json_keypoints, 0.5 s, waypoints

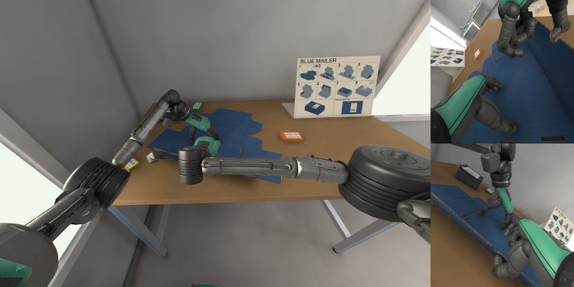R 498 128 48, 34 2 -94, 94 3 34, 29, tips 18 16 107, 16 77 108, 6 44 74, -10 40 66, -22 39 60. L 625 167 16, 12 0 -99, -5 100 -1, 89, tips 14 6 124, 20 -99 125, 3 -98 125, -12 -100 122, -28 -100 105. Base. Camera 150 16 420, 75 16 -65, 18 -98 -3
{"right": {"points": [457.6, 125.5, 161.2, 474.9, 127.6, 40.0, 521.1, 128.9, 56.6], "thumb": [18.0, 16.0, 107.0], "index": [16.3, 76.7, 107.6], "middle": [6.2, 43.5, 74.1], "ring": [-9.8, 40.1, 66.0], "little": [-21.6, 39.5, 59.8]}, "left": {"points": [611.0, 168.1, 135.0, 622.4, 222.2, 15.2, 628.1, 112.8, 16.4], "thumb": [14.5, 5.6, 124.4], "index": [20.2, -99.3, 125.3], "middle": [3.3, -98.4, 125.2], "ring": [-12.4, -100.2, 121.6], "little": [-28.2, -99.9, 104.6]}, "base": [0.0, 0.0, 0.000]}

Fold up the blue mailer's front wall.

{"right": {"points": [514.9, 75.6, 156.5, 538.7, 75.2, 36.6, 581.8, 73.2, 54.3], "thumb": [14.0, 18.9, 106.0], "index": [16.3, 76.1, 107.9], "middle": [6.2, 43.9, 74.2], "ring": [-9.8, 40.0, 66.3], "little": [-21.4, 39.5, 60.0]}, "left": {"points": [612.7, 171.0, 113.9, 621.6, 215.9, -6.7, 627.9, 121.6, -4.2], "thumb": [23.3, -6.9, 126.4], "index": [20.9, -96.0, 125.9], "middle": [3.6, -100.9, 125.3], "ring": [-12.5, -101.6, 121.6], "little": [-28.2, -100.3, 104.4]}, "base": [0.3, -0.5, -0.001]}
